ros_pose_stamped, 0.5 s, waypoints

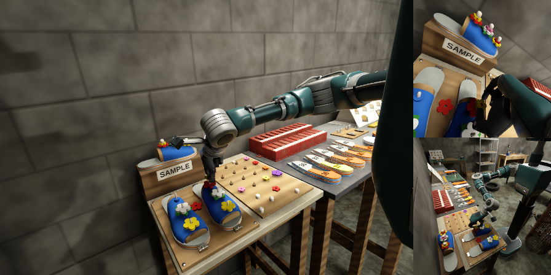R 533 81 103, 2 0 -100, 97 -23 2, 11, tips 18 28 107, 18 63 109, 7 45 64, -10 41 58, -22 41 52. Base. Camera 39 289 419, 87 -38 -32, -42 -90 -10
pose: {position: {x: 0.5332, y: 0.0808, z: 0.1028}, orientation: {x: 0.784, y: 0.620, z: 0.010, w: 0.007}}
gripper: {position: 0.0108}
thumb: {thumb_x: 0.0177, thumb_y: 0.0282, thumb_z: 0.1066}
index: {index_x: 0.0177, index_y: 0.0634, index_z: 0.1086}
middle: {middle_x: 0.0069, middle_y: 0.0447, middle_z: 0.0643}
ring: {ring_x: -0.0100, ring_y: 0.0414, ring_z: 0.0578}
little: {little_x: -0.0216, little_y: 0.0406, little_z: 0.0522}
base: {forward: 0.0000, left: 0.0000, turn_left: 0.000}

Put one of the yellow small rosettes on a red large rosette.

pose: {position: {x: 0.5330, y: 0.0807, z: 0.0896}, orientation: {x: 0.783, y: 0.620, z: 0.042, w: 0.024}}
gripper: {position: 0.0000}
thumb: {thumb_x: 0.0173, thumb_y: 0.0305, thumb_z: 0.1051}
index: {index_x: 0.0187, index_y: 0.0589, index_z: 0.1062}
middle: {middle_x: 0.0069, middle_y: 0.0447, middle_z: 0.0642}
ring: {ring_x: -0.0101, ring_y: 0.0415, ring_z: 0.0576}
little: {little_x: -0.0212, little_y: 0.0405, little_z: 0.0527}
base: {forward: 0.0000, left: -0.0001, turn_left: 0.000}
